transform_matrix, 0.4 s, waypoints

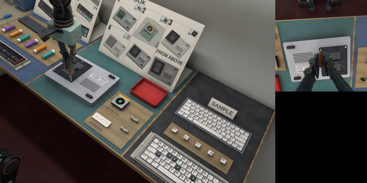R 465 -12 111, -1 0 -100, -21 98 1, 11. Base. Camera 21 -596 739, 59 35 -73, 59 -80 9
matrix: -0.978 -0.210 -0.009 0.465 -0.210 0.978 0.003 -0.012 0.008 0.005 -1.000 0.111; gripper: 0.011
base: 0.000 0.000 0.000

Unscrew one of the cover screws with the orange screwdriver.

matrix: -0.567 -0.824 -0.006 0.464 -0.824 0.567 -0.001 -0.011 0.005 0.004 -1.000 0.105; gripper: 0.006
